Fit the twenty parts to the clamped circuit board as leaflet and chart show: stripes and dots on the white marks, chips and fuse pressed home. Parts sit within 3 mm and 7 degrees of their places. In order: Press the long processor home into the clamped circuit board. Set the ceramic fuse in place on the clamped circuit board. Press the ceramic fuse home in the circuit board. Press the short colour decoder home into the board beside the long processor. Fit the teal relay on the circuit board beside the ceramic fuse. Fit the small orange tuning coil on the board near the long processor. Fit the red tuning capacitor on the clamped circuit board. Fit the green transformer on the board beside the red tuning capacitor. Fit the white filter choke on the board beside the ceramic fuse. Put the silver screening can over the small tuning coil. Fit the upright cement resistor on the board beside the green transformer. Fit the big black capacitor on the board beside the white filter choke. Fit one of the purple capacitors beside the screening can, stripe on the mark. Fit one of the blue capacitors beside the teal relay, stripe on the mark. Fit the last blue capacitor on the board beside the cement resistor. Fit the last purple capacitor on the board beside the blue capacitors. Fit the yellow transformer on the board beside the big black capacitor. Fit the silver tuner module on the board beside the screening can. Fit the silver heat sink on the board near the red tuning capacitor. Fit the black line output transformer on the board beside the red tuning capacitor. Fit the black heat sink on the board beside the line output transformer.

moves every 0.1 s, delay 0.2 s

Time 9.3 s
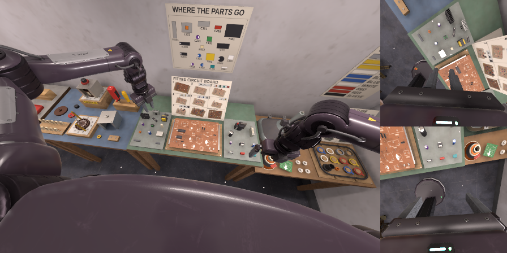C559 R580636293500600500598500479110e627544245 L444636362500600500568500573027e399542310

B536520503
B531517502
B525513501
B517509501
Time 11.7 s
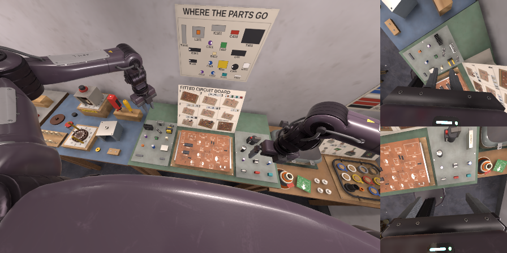C559 R580637293500600500598500479110e628544243 L443637362500600500568500573027e400543308

R500521499e499522503 L499521499e503523502
R499521499e499522503 L499521498e502523502
R499521499e499521503 L500521498e503522502
R500520499e499521503 L500520499e503522502
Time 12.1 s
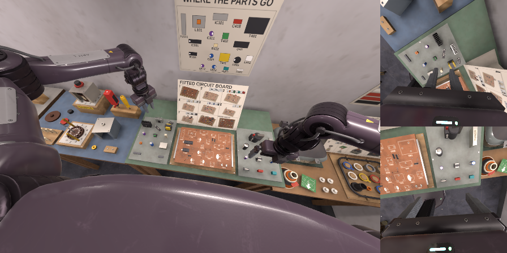C559 R580638293500600500598500479110e628545243 L443637362500600500568500573027e400544308

R500520499e500521502 L499520499e503522502
R500518499e500519502 L499518499e502520501
R500520499e499520503 L500520499e503521502
R500522499e499522503 L500522499e503523502
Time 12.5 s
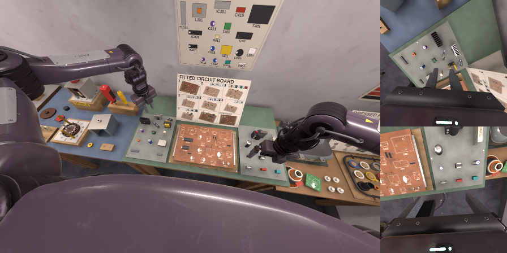C559 R580638293500600500598500479110e628545243 L443637362500600500568500573027e400544308

R500521499e500522502 L500521499e503523502
R500520499e500521502 L500520499e503522502
R499518499e499519503 L499518498e502520502
R499516498e499517503 L499516498e503518502
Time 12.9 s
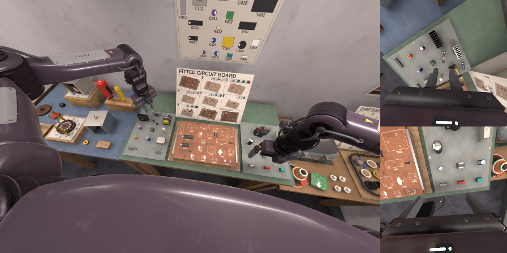C559 R580638293500600500598500479110e628544244 L444637362500600500568500573027e400543308

R500516498e499516502 L500516499e503517502
R500515499e500518501 L500515499e502518501
R500512499e500517501 L500511499e502516501
R500506499e499509503 L500506499e502510501
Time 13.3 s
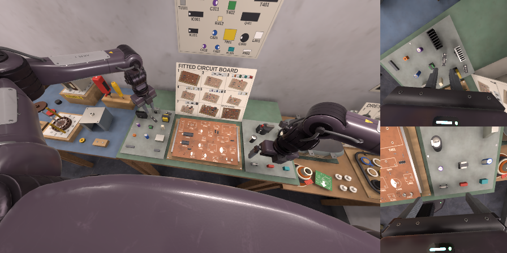C559 R580637293500600500598500479110e628544244 L444637362500600500568500573027e400543308

L500501499
R499500499
hold
hold
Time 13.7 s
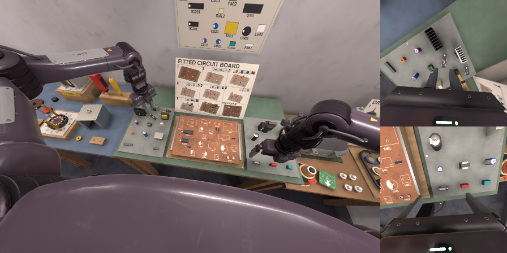C559 R580636293500600500598500479110e628544243 L444635362500600500568500573027e400542308

R499504500500500500460 L499504501
R499507500500500500460 L498508502
R500510500501500500460 L498512501
R500512500 L499515499
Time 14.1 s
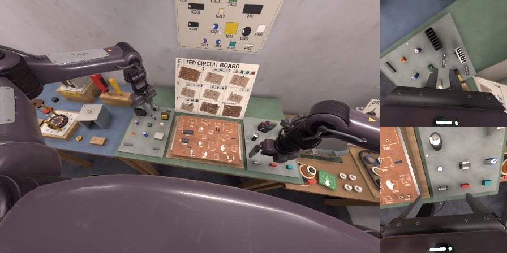C559 R580636293500600500598500479110e628544244 L443636363500600500568500573027e400542308

R500513499500500500500 L500516499
R500514499500500500460 L500516499
R499513499500500500466 L500515498
R500511499 L500513498
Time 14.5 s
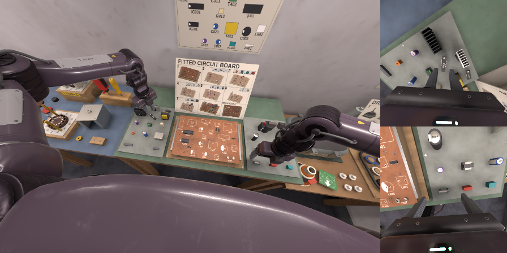C559 R580642293500600500598500479080e628545245 L443642363500600500568500573027e401545309

R499509499 L499510499
R499506499 L499506499
R500503499 L500503499
R500501499 L500501499
